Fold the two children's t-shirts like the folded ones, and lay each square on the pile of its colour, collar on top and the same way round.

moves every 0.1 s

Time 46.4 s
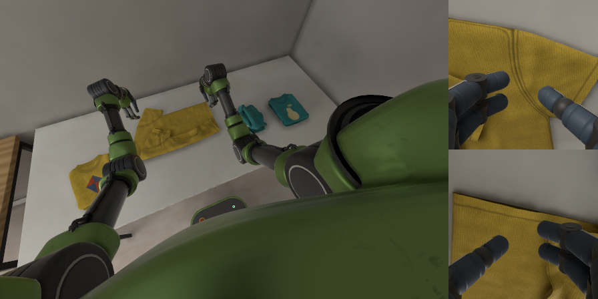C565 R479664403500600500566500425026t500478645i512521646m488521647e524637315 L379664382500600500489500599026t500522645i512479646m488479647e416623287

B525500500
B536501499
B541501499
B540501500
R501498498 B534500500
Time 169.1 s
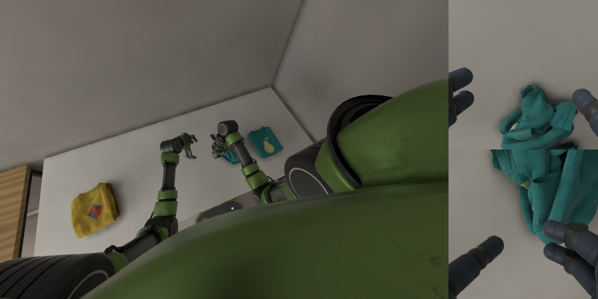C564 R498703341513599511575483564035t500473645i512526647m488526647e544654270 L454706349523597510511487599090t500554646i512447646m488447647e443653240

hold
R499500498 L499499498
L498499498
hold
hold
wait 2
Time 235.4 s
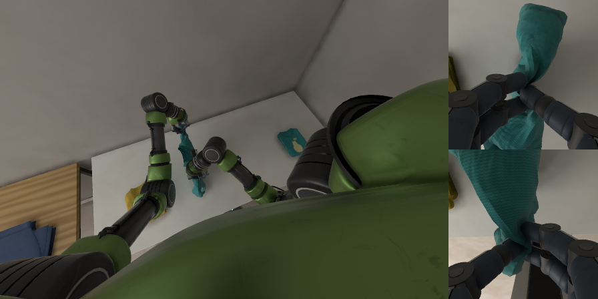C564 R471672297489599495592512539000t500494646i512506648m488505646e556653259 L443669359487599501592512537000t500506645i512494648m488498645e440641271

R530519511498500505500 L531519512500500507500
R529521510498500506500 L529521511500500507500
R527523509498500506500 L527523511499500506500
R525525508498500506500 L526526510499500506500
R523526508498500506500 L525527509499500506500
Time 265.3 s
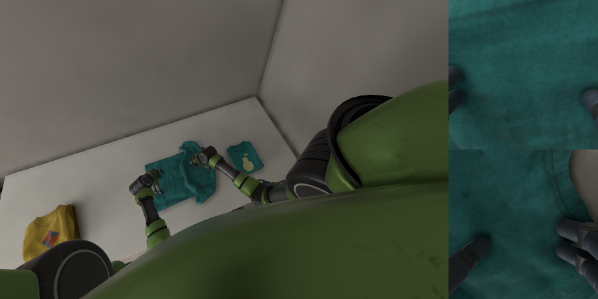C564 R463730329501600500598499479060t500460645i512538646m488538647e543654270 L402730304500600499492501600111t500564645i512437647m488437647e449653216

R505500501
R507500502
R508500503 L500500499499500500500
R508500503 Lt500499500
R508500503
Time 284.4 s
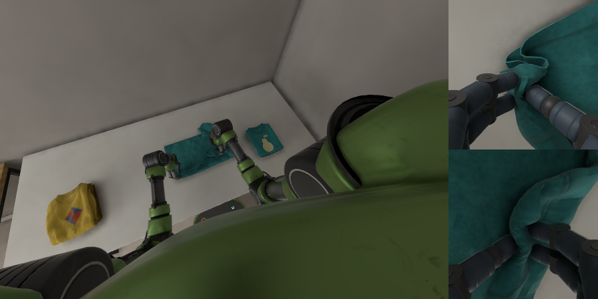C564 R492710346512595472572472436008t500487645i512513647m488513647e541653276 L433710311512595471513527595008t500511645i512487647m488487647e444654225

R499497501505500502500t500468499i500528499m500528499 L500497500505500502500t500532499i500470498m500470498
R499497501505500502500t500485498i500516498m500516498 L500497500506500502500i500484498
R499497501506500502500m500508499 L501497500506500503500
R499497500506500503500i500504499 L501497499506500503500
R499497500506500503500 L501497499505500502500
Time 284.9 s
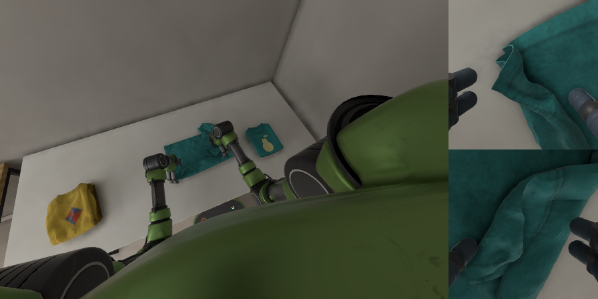C564 R492709347509597478573479435083t500449645i512550647m488549647e543654273 L433709311509597479512520597084t500551646i512451647m488450646e445654221

R499497499505500502500 L501497499505500502500
R499496500505500502500 L501497499505500502500
R499496500505500502500 L501497499506499502500
R500496499506500503500 L500497499506499502500
R500496499506500502500 L500497499506499503500
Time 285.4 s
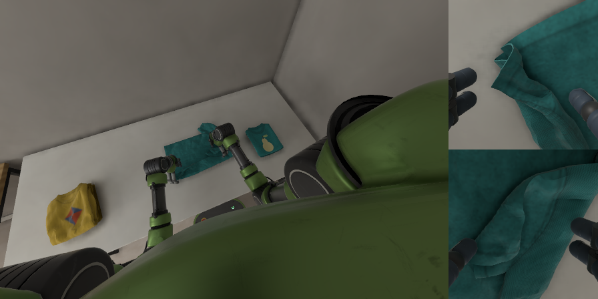C564 R491708348506599486573487433084t500449645i512550647m488550647e544654269 L433708311506599486511513599085t500551646i512451647m488450646e446654217

R500496499506500502500 L500496499505500503500
R500496499505500502500 L501497499505500503500
R500496499505500502500 L501496500505500502500
R500496499505500503500 L501496500506499502500
R500496499506500503500 L501496499506499502500
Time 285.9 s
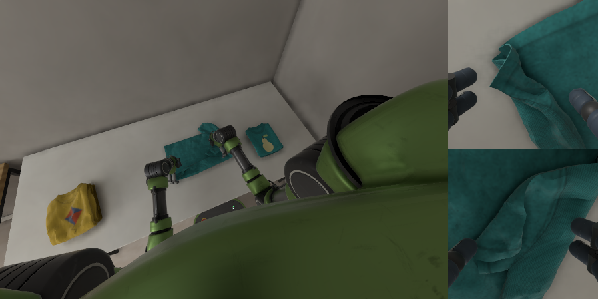C564 R491706348503600493574494433084t500449645i512550647m488550647e547654266 L433707312503600494510506599085t500551646i512450647m488450646e446653213

R500496499506500503500 L501497498506499502500
R500496499505500502500 L500497499505500502500
R500497499504500501500 L500498499504500502500
hold
hold
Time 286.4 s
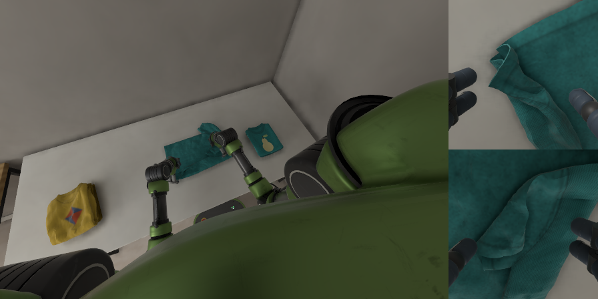C564 R490705348500600500574500432084t500449645i512550647m488550647e548654263 L433706312500600500510500600085t500551646i512450647m488450646e447653209

hold
hold
R494502496503501502500 L506502496503500501500
R488505494506502503500 L510504494506500503500
R483507493509503504500 L513506493509500504500
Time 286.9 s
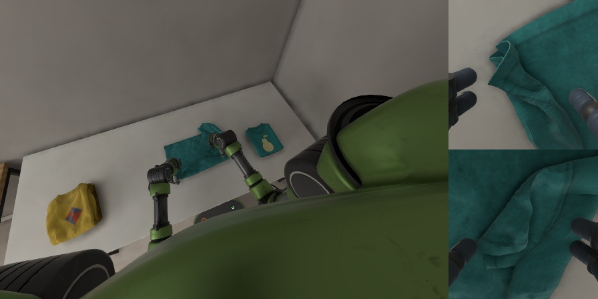C564 R488706347498600503573503432084t500449645i512550647m488550647e549654261 L435707311498600504509497599085t500551646i512450647m488450646e447652207

R482507494510503504500 L511505494510500504500
R482507498509502504500 L507505498509500503500
R483507502508501504500 L503504503508500503500
R486506508506500503500 L499504508506500502500
R488504513 L496502512504500502500
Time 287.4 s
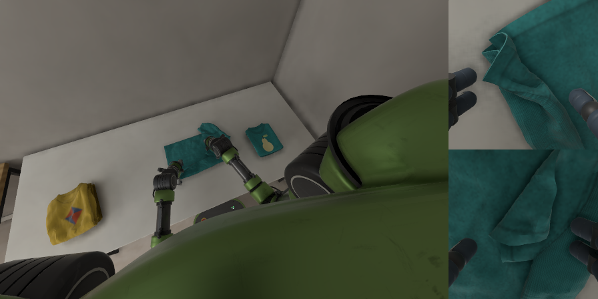C564 R482709349494599515571515431084t500449645i512550647m488550647e551654260 L436709312494599514510486599085t500551646i512450647m488450646e446651201

R490501517 L494501515
R491500519501500501500 L493500517
R492499521 L492500517
R493499521 L492500518
R493498522 L491500518
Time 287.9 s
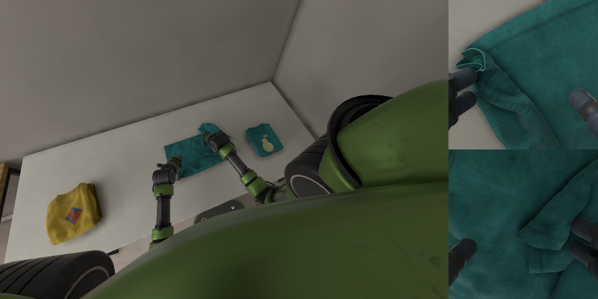C564 R478709355493599516571516431084t500449645i512550647m488550647e547654266 L434709318493599515510485598085t500551646i512450647m488450646e446652206

R493499521 L491499518
R493499522 L491500517
R494500522 L492500516
R494500522 L492500516
R494500522 L492500516
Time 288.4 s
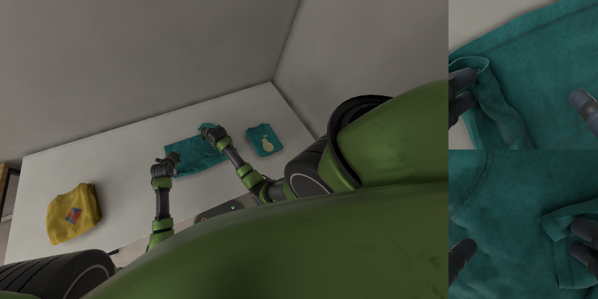C564 R475709365493599516571516431084t500449645i512550647m488550647e542654273 L430710326493599516510485598085t500551646i512450647m488450646e446653214

R494501522 L491500516
R494500522 L491501516
R495500522 L491500515
R494500522 L492500515
R494500522 L492500514
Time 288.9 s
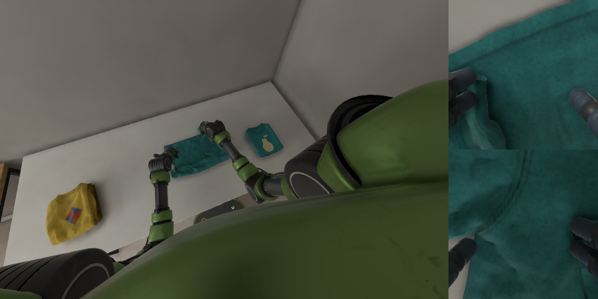C564 R473710374493598516571516431084t500449645i512550647m488550647e537653280 L426710332493599515510485598085t500551646i512450647m488450646e445654220

R494500520 L493500513
R496499515 L495499509
L497499505
hold
hold
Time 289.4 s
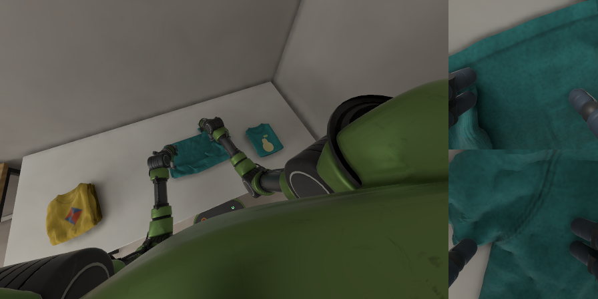C564 R472710379493599516571516431084t500449645i512550647m488550647e534651285 L425710335493599515510485598085t500551646i512450647m488450646e444654224

hold
R500491503499500499500t500505500i500496500m500497500 L499492502499500499500t500496500i500504500m500505501
R499483507497501499500t500513500i500488500m500489500 L498486504498499498500t500488500i500512500m500513501
R499476510496501498500i500488500m500489500 L497479506496499498500m500513500
R499475512495502498500t500512500i500488500m500489500 L496478507495498498500t500488500i500512500m500511500
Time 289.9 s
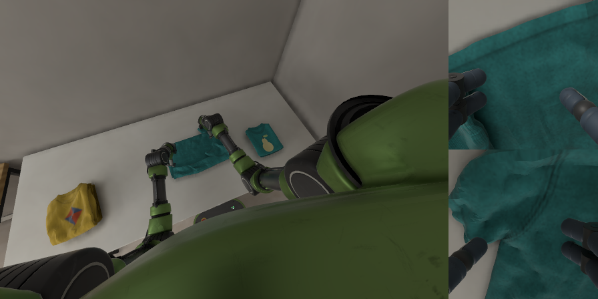C564 R471705381494599513571513430064t500460645i512540647m488541647e533651287 L424706336495599513509488599064t500541646i512460647m488461647e444654226

R499478515495502498500t500512500i500488500m500488500 L492480510495497498500t500488500i500512500m500512500
R499481520495503498500t500512500i500488500m500488500 L488484514495496498500t500488500i500512500m500512500
R499485525495503498500t500507500i500489500m500488500 L482488518495494498500t500497500i500502500m500502500
R499488530495504498500t500505500i500495500m500494500 L479491521495493498500t500488497i500509498m500509498
R499489533495504498500t500501500i500499500m500499500 L477493523495493498500t500498500i500502500m500502500
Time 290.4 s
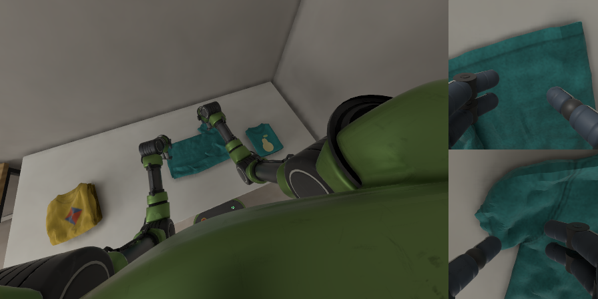C564 R471699389497600507568507427039t500471645i512527647m488527647e528647297 L419701342497600507503494600043t500530645i512470647m488470647e441653237

R499490533495504498500t500506499i500497499m500496499 L477494524496492497500t500489497i500509498m500510498
R499490533495504498500t500502500i500498500m500498500 L477494524496492498500t500500501i500502501m500502501
R500490531496504499500t500504499i500496499m500495499 L478494522496493498500t500494499i500505499m500505499
R500492523497503499500t500499500i500501500m500499500 L484495515497495499500t500503502i500499501m500498501
Ri500500501 L491496509
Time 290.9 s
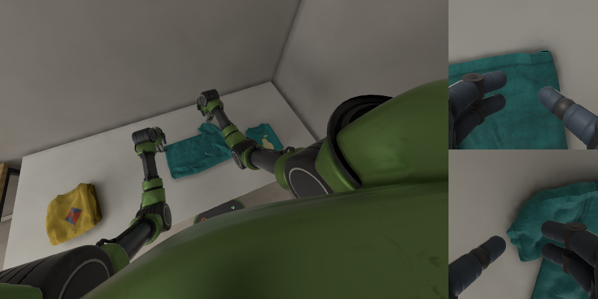C565 R471696401500600500564500423032t500475645i512525646m488524646e523640310 L410699351500600500493500600030t500523645i512477646m488477646e437650250

Ri500501501m500501500
Lt500502500m500499500
Rt500500501
hold
R500504499t500498500i500502499m500502500 L500504501t500502500i500498500m500499500
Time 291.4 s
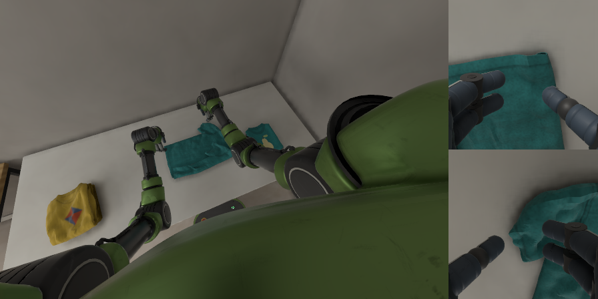C564 R471695402500600500564500423034t500474646i512525647m488525646e522639312 L410699352500600500492500600034t500526645i512475647m488475646e436649251

R500510499499501499500t500498500i500502500 L500513505499500500500
R500517499498502498500 L501520509497500500500t500501500
R500520499497502498500 L501525512497500500500m500499500
R500522499497502498500 L501527513496500499500
R500522499497502498500 L500527513497500499500
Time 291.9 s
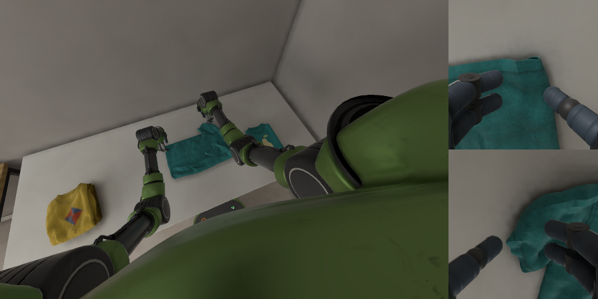C565 R471702402502600497562496422037t500472645i512527647m488527646e521637313 L410707355500600496492504600037t500528645i512474647m488474647e435648256

R500520498498502498500 L501523511497500500500
R500516498 L501516507
R500512499 L501509503
R500509499 L500505500
R501509499 L500504499
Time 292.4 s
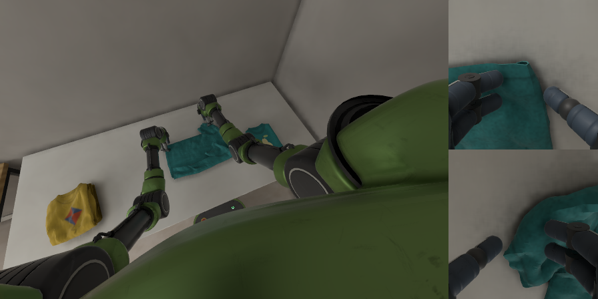C565 R470709402504600495561494421037t500472645i512527647m488527646e520636315 L410713358500600494492506599037t500528645i512474647m488474647e434646261

R501508499 L500503499
R501509499 L500503499
R500508499 L500503499
R500508499 L500503499
R500508499 L500503499
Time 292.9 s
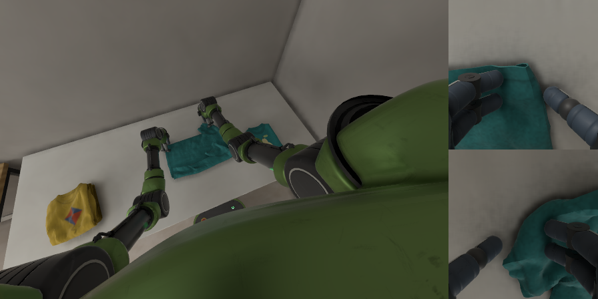C565 R471712402504600495561494421037t500472645i512527647m488527646e519635316 L410714358500600494492506599037t500528645i512474647m488474647e434646261

R500508499 L500502499
R501508499 L501502499
R501506499 L501502499
R501504499
hold
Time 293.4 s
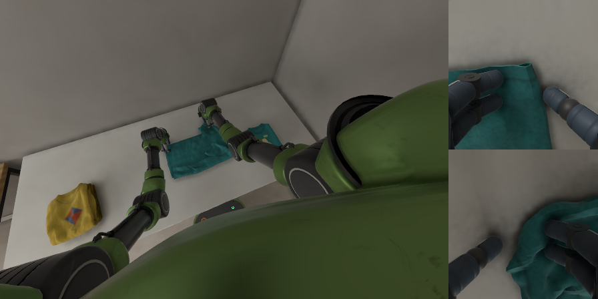C564 R470715402504600495561494421037t500473645i512527647m488527646e519634317 L410715358500600494492506600037t500527645i512474647m488474647e434646261

hold
hold
R502501497t500505500i500495500m500495500 L501501497t500496500i500505500m500505500
R503501496 L501501495
R504501495i500494500 L501501494t500496500i500505500
R504500494t500505500i500494500m500495500 L501501493t500496500i500505500m500505500
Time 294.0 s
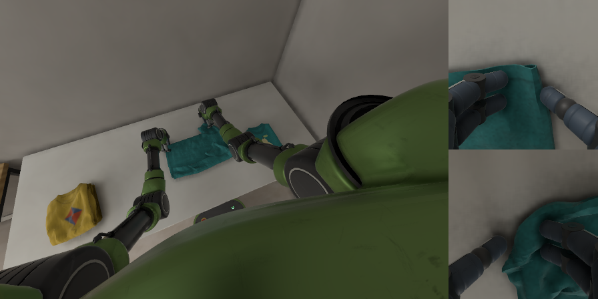C564 R471715401503600495561494421028t500477645i512522647m488522646e519635316 L410715357500600494492506600029t500524645i512478647m488478646e434646260

R504500494t500504500i500494500m500496500 L501501493t500496500i500505500m500505500
R503500494t500504500i500494499m500496500 L501501494t500496500i500505500m500505500
R503500495t500504501i500494500m500496501 L500501494t500496500i500505500m500505500
R503500495t500504500i500495500m500497501 L500500494t500496500i500505500m500505500
R503500495t500505500i500495500m500496501 L501500494t500496500i500505500m500505500
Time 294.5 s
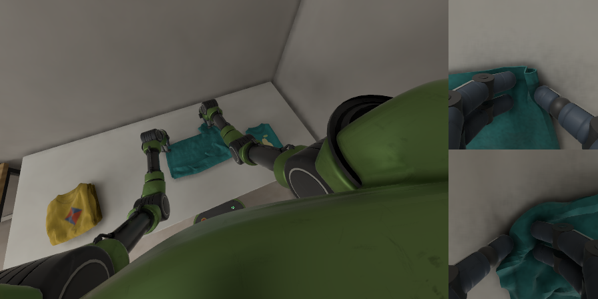C564 R472715400504600495561494421016t500482646i512515647m488516646e520637315 L410715356500600494492506600018t500519645i512485647m488484646e434647258

R504500495t500506500i500495500m500496500 L501500494t500496500i500505500m500505500
R503500495t500505500i500495500m500496500 L501500494t500496500i500505500m500505500
R503500495t500505500i500495500m500496500 L501500494t500496500i500505500m500505500
R503500495t500506500i500495500m500496501 L501500494t500496500i500504500m500505500
R503499496i500495500m500497501 L500500495t500496500i500504500m500504500
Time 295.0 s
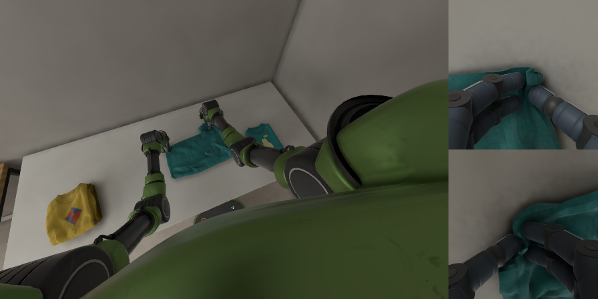C564 R473715398504600495561494421001t500490646i512508647m488508646e521638313 L410715353500600494492506600004t500513645i512493646m488493646e435648257

R503500496t500506500i500495500m500496501 L500500496t500496500i500504500m500504500
Rt500507499i500494499m500495500 L500500497t500495500i500504500m500504500
Rt500505499i500494499m500495500 Lt500495500i500504500m500504500
Rt500502498i500494499m500494499 Lt500494500i500504500m500505500
Rt500509496i500495498m500495498 Lt500497499i500501500m500501500
Rt500519491i500487494m500488494 Lt500487494i500509496m500509496
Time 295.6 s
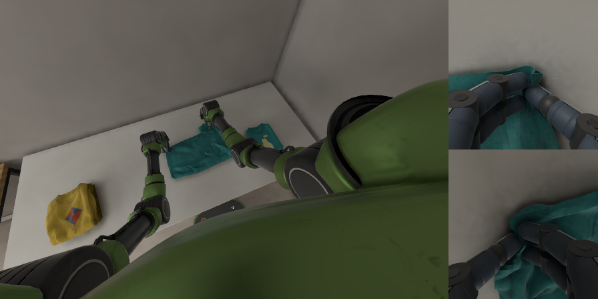C564 R474715398504600495561494421000t500490647i512504648m488505647e522639312 L410715353500600494492506600000t500511647i512495647m488495648e435648256

Rt500528484i500481489m500482490 Lt500477488i500517492m500517491
Rt500530482i500479488m500480489 Lt500472483i500522488m500522488
Li500520489
R501500499
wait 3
R501491497502499501500 L501496498502500500500
R502483494504498501500 L501493497504501501500
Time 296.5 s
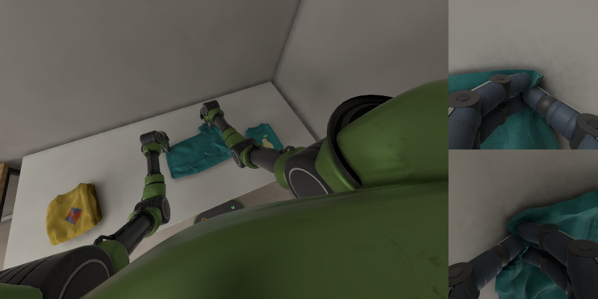C564 R474715398504600495561494421000t500493646i512504647m488504646e522639311 L410715353500600494492506600000t500508645i512498646m488496647e435648256

R504475491505498502500 L502489496505501502500
R505471489506497502500 L502487495506502503500
R506472486506497502500 L503487494506502503500
R506473485506497502500 L503488493506502502500
R507475484505497502500 L503489494505501502500
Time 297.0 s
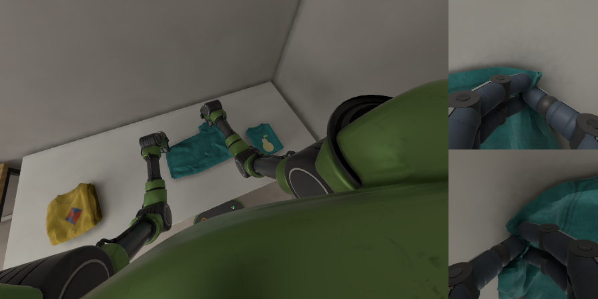C564 R475705394501600503564502423000t500493646i512504647m488504646e527645302 L411711351497600502494498600000t500508645i512498646m488496647e437650249

R508476483505498502500 L502489493505501502500
R509478481505498502500 L503489493505501503500
R509479479506498502500 L503490491506502503500
R510481477506497502500 L504491491506502503500
R511483476506497502500 L504492490506502502500
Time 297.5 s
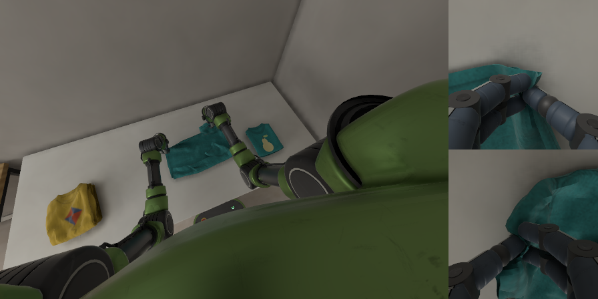C564 R479696387498599511566510426000t500493646i512504647m488504646e532650291 L412707349494599509496491599000t500508645i512498646m488496647e439652242

R511486474506497502500 L504493490506502502500
R512490473506497502500 L504494489506502502500
R512493472506497502500 L504495489506501503500
R513496472506497502500 L504497489506501503500
R512500472506497503500 L504499489507502503500
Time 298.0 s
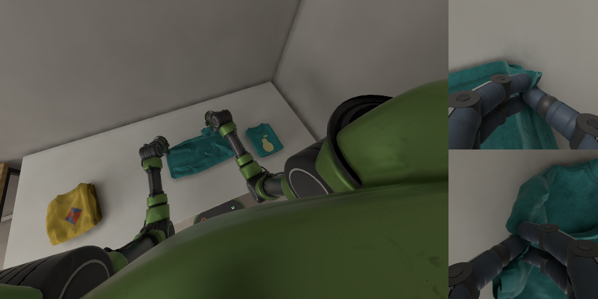C564 R483692377494598519569518430000t500493646i512504647m488504646e539653279 L413705345491598517499483598000t500508645i512498646m488496647e441653235

R512504472506497503500 L504501489507502503500
R512508473507497503500 L504503489507502503500
R512511474507497502500 L504503490507502503500
R511515476507497502500 L504505491507502503500
R510518479507497502500 L503507491507502503500
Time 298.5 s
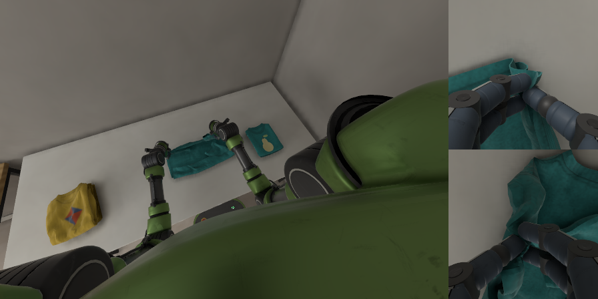C564 R487694368490596527571525434000t500493646i512504647m488504646e547654265 L414705342488596526502474597000t500508645i512498646m488496647e443654226

R508521481507497503500 L503509492507502503500t500474485
R508524484507497503500 L503509493506502503500
R507526486507496503500 L502510494506502502500
R505526489506497502500 L502510495506502502500
R503519492 L501508496505501502500
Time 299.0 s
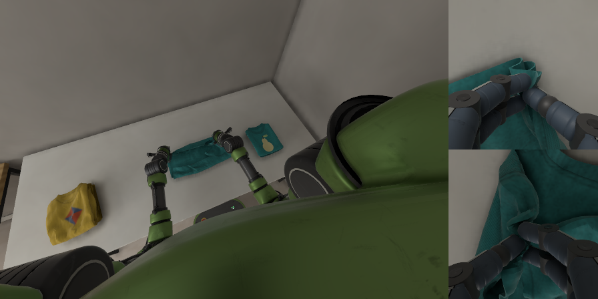C564 R490704361485592536573534441000t500493646i512504647m488504646e552653255 L415709340485592535507466594000t500508645i512498646m488496647e445654221

R502511496503499501500
hold
R501501499
hold
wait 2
R501499495 L501500497
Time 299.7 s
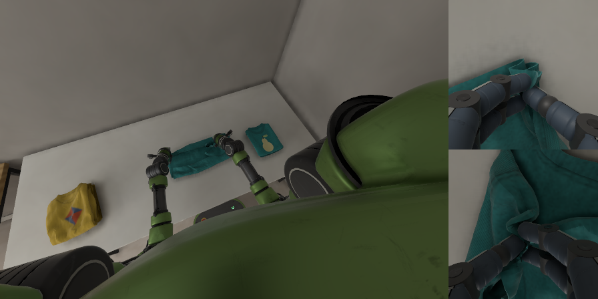C564 R490707360484591538573537442000t500493646i512504647m488504646e553653254 L415710339484591538507463593000t500508645i512498646m488496647e445654219

R503500491 L502500495
R504500488 L502500493
R505500487 L503499493
R505500486 L502499493
R505500486 L503499493
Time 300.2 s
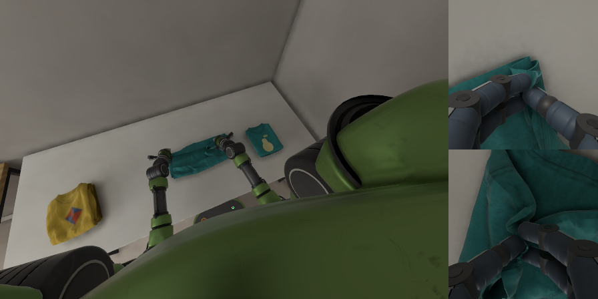C564 R492707357484591538573536442000t500493646i512504647m488504646e555652250 L416711337484591538507463593000t500508645i512498646m488496647e446654217

R505500487 L502500492
R504501487 L503500493
R503500490 L502500494
hold
hold
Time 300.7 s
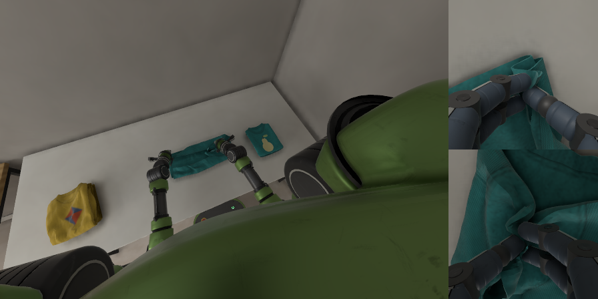C564 R493708353484591538573537442000t500493646i512504647m488504646e557651247 L417711335484591538507463593000t500508645i512498646m488496647e446654215

hold
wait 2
R502500496
R503500493
R504500493
R502499495
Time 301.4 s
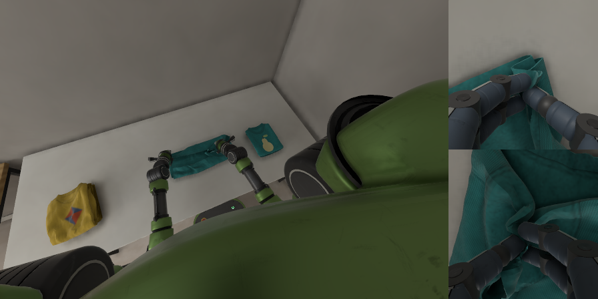C564 R493708351484591538573537442000t500493646i512504647m488504646e558651246 L417711335484591538507463593000t500508645i512498646m488496647e446653215

hold
hold
hold
R501499499498500499500t500527484i500480489m500482490 L500499499498500499500t500475486i500518490m500521489
R501498498496500498500t500512493i500494496m500496497 L500498499496500498500t500489494i500503497m500506496
R501497499494500497500t500481501i500516501m500524502 L500497499494500497500t500519501i500481502m500478501
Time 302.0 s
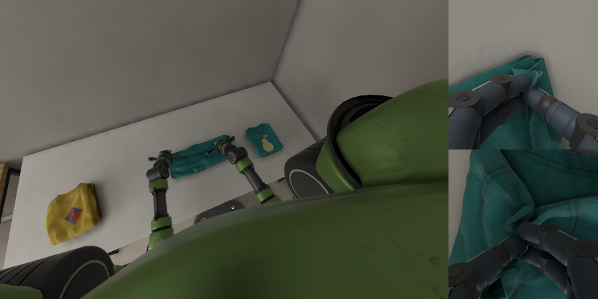C564 R494708351484592537573536442000t500493646i512504647m488504646e558651246 L417711335485592537507464593000t500508645i512498646m488496647e446654216

R500496499494500497500t500463501i500541501m500541502 L500496499494500497500t500539501i500458502m500462501
R500496499494500497500t500454500i500541501m500541501 L500496499493500497500t500542501i500457501m500455499
R500496498494500498500t500468499i500529500 L500497499494500498500t500531499i500470500m500469499
R500497498493500498500i500517498m500515498 L500497499494500498500t500514499i500482498m500484498
R500497498493500497500t500496499 L500497499494500498500t500505499
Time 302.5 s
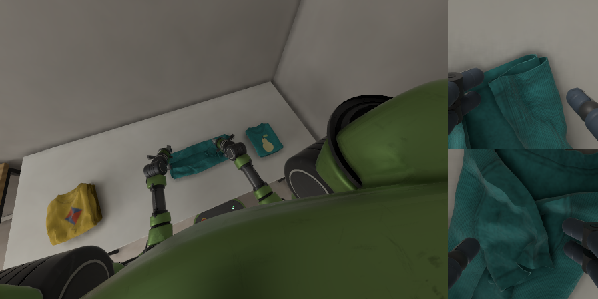C564 R494707350488595529574528439076t500451646i512543648m488545648e556652249 L417710335488595529506472596077t500549646i512456648m488453647e445654219

R500497499493500497500 L501496499493500497500t500501500i500495499
R500496499494500497500 L501496500493499497500
R500496499494501497500 L501496500493499497500
R500495499494501497500 L501496500494499497500
R500495499494501498500 L501496499494499497500
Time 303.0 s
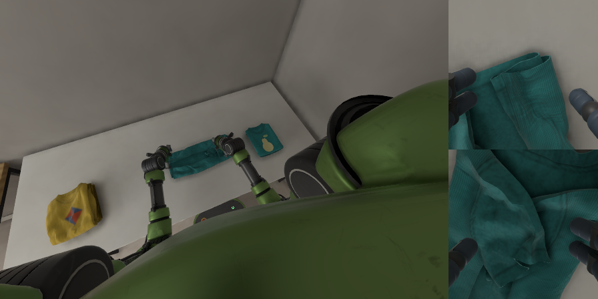C564 R494705350492598520575519437083t500449645i512550647m488550647e554652252 L417709335492598519504481598084t500551646i512450647m488450646e444654223

R499496499493501498500 L500496499494499497500
R499496500494501498500 L500496499494499497500
R499496500493501497500 L500496499494499497500
R500496500494501497500 L501496500494499497500
R499495500493501497500 L501496500493499498500
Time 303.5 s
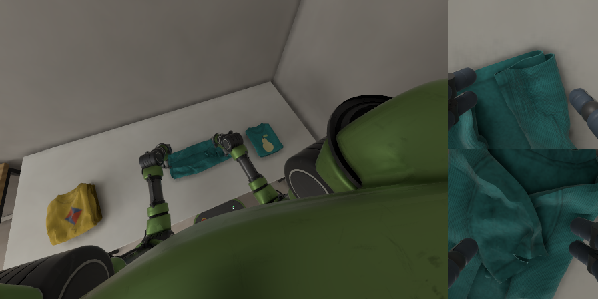C564 R494704349496599511575511434083t500449645i512550647m488550647e552653257 L417707335496599511502489599084t500551646i512450647m488450646e443654228

R499495499494501498500 L501496500493499498500
R499495499493501498500 L501496500493499497500
R500496499494501498500 L501496500494499497500
R500496500494501497500 L500496499494499497500
L500497499
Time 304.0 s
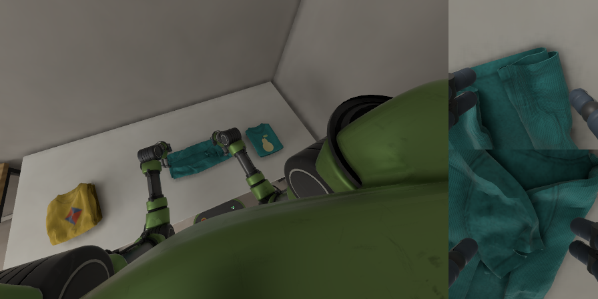C564 R493703349499600502574502433083t500449645i512550647m488550647e549654261 L418706334499600502501498600084t500551646i512450647m488450646e442654232

hold
hold
R500499499
hold
hold
R490489502500494500500t500509500i500492500m500492500 L501491494500507500500t500492500i500508500m500509500
